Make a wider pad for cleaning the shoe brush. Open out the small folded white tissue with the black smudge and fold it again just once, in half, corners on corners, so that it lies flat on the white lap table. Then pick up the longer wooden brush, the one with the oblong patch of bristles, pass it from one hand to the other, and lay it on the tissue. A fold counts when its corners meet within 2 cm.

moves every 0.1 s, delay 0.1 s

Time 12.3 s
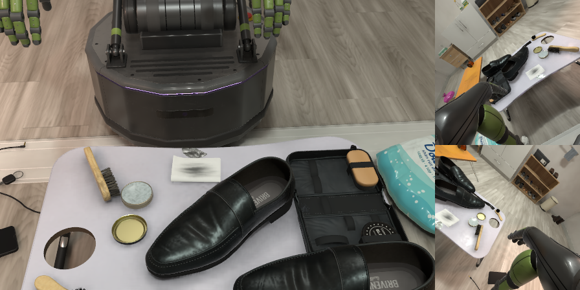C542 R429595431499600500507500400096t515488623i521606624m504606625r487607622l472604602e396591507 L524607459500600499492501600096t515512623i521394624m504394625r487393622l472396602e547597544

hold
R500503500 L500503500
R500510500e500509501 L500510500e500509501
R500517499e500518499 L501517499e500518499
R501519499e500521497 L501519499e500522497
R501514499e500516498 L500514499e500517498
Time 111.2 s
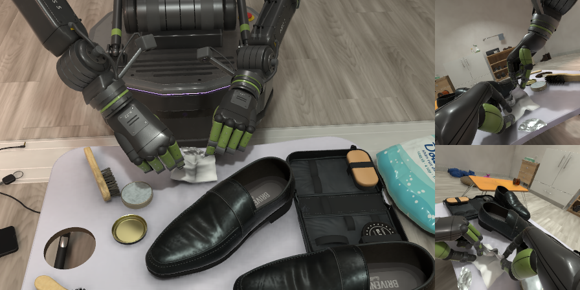C542 R486645398534592517557493418000t516539623i517554624m507545563r490542557l478541552e414555450 L501651408461578451503554584000t515462624i516444626m506456575r490460566l478461560e548605518

hold
hold
Lt499503500
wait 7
Lt500502501
hold
L500500500
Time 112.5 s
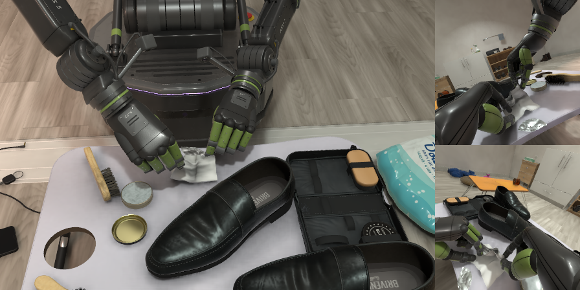C542 R486645398534592517557493418000t516539623i517554624m507545563r490542557l478541552e414555450 L501651408461578451503554584000t515463624i516444626m506456575r490460566l478461560e548605518

hold
L500501500
hold
Lt499503500
hold
hold
Lt498504501
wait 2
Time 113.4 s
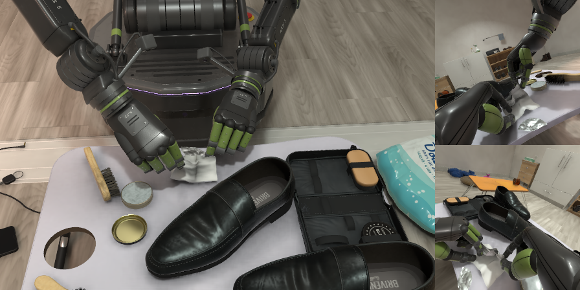C542 R486645398534592517557493418000t516539623i517554624m507545563r490542557l478541552e414555450 L501651408461578451503554584000t516462624i516444626m506456575r490460566l478461560e548605518

hold
R499500494502502500500
R498501488503504499500 Lt498504501
R498502487504505499500
R499503487504506499500
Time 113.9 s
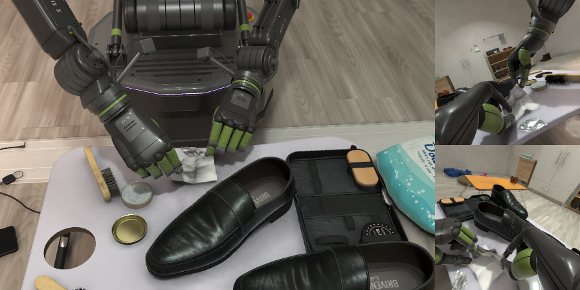C542 R485646394536591519553496415000t516539623i517554624m507545563r490542557l478541552e417556450 L501651407461578451503554584000t515462624i516444626m506456575r490460566l478461560e548605518

R499504488503506499500
R499505489503506499500
R498506489503505499500
R499506490503505500500
R499507491503504500500 Lt498504502
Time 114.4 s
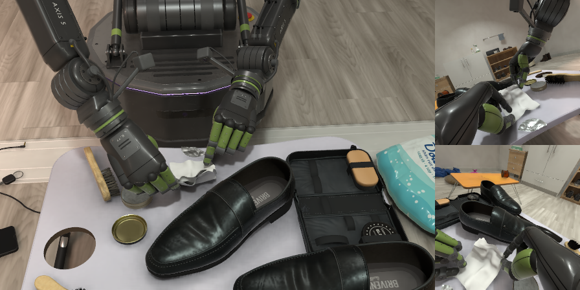C542 R485649388539590521544501410000t516539623i517554624m507545563r490542557l478541552e426562452 L501651407461578451503554584000t515463624i516444626m506456575r490460566l478461560e548605518

R499507492503504500500
hold
hold
hold
Lt498505500
